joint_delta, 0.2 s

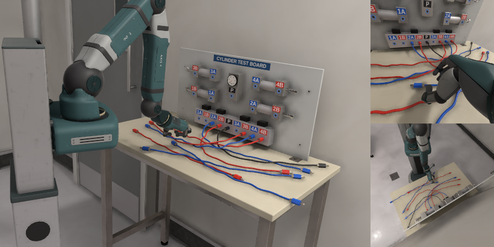R joints -21 41 143 -53 50, 452 189 904, 16 56 -81, 96 -29 0, 20, tips 17 22 106, 17 71 108, 6 43 74. Torso joints 705. Base. Camera -114 -1030 1396, 42 85 -31, 90 -43 5

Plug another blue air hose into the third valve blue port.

R499504497499501499t500503500i500497500m501500500 B500500500
